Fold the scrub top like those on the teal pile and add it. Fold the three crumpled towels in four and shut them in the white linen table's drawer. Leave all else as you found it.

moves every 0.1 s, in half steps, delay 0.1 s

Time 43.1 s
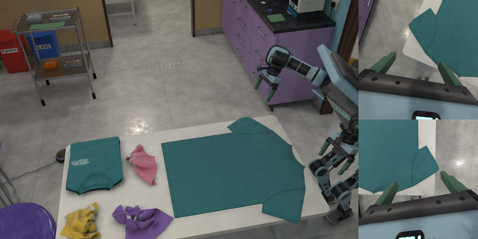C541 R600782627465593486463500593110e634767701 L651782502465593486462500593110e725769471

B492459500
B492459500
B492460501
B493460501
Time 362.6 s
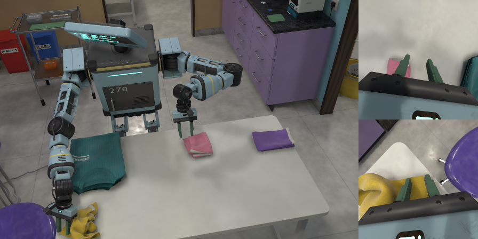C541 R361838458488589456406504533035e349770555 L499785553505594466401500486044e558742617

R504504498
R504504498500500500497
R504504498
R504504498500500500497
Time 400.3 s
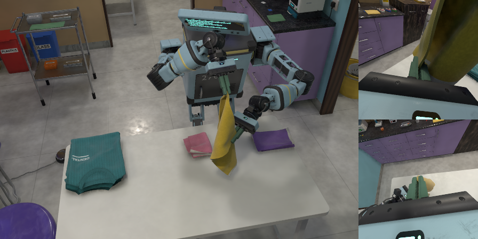C541 R541701522521567429404500471004e472714574 L547757513437538432426500568004e640745599

hold
hold
hold
hold
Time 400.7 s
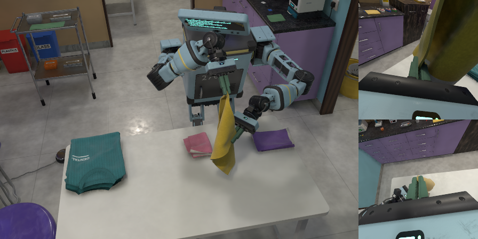C541 R541701522521567429404500471004e472714574 L547757513437538432426500568004e640745599

hold
hold
hold
hold
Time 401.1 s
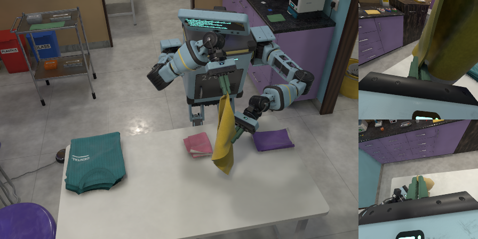C541 R541701522521567429404500471004e472714574 L547757513437538432426500568004e640745599

hold
hold
hold
hold
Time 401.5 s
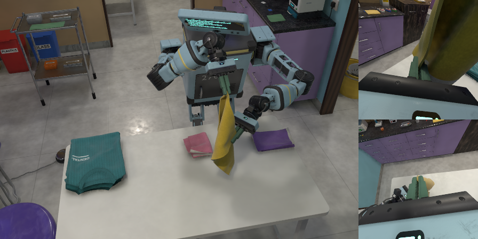C541 R541701522521567429404500471004e472714574 L547757513437538432426500568004e640745599

hold
hold
hold
hold
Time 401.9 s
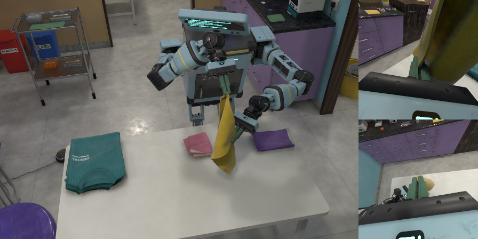C541 R541701522521567429404500471004e472714574 L547757513437538432426500568004e640745599

hold
hold
hold
hold
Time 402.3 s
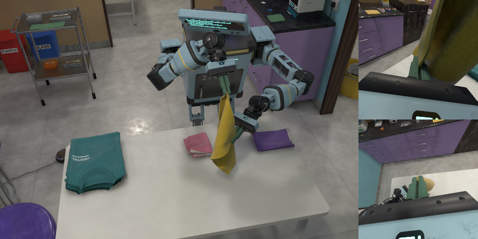C541 R541701522521567429404500471004e472714574 L547757513437538432426500568004e640745599

hold
hold
hold
hold
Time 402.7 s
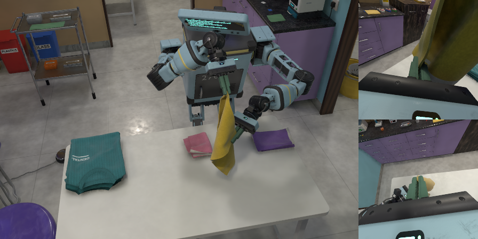C541 R541701522521567429404500471004e472714574 L547757513437538432426500568004e640745599

hold
hold
hold
hold
